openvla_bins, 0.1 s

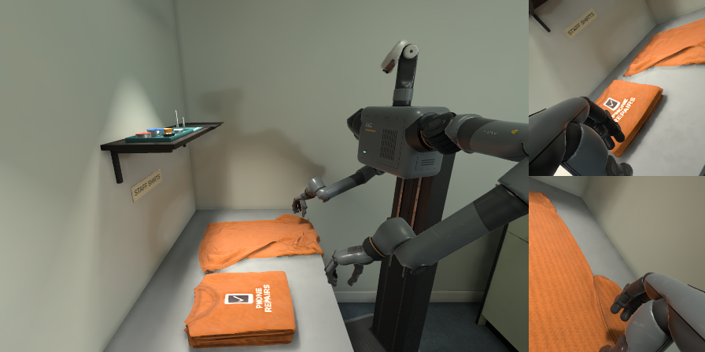R 203 210 1413, 0 96 28, -54 -24 81, 44, tips 17 17 123, 26 77 125, 6 77 125, -15 77 121. L 237 310 743, -6 94 33, 93 17 -31, 28, tips 17 -24 124, 26 -69 125, 6 -69 125, -15 -69 121. Base. Camera 722, -2 -96 -29

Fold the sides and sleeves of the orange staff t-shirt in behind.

126 125 138 127 140 131 117 128 128 128 128 128 128 128 128 128 128 128 128 128 128 128 128 128 128 75 128 128 128 128 128 128 128 128 128 128 128 128 128 128 128
